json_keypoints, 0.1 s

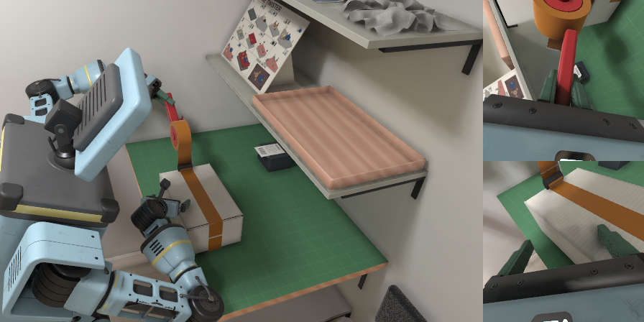R 385 122 957, 49 73 -47, 84 -54 3, 110. L 483 475 1125, 64 -62 -45, -3 57 -82, 22. Base. Camera 146 -892 1861, 35 74 -58, 92 -39 7
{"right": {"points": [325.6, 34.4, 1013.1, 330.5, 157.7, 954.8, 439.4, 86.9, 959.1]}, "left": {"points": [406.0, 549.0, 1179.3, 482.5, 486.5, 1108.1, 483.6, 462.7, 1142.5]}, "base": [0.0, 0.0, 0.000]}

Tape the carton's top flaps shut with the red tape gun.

{"right": {"points": [327.1, 34.8, 1010.6, 330.9, 158.1, 952.1, 439.9, 87.2, 954.3]}, "left": {"points": [406.6, 549.0, 1180.0, 483.4, 481.5, 1116.4, 484.0, 469.9, 1132.6]}, "base": [-0.1, 0.0, 0.000]}
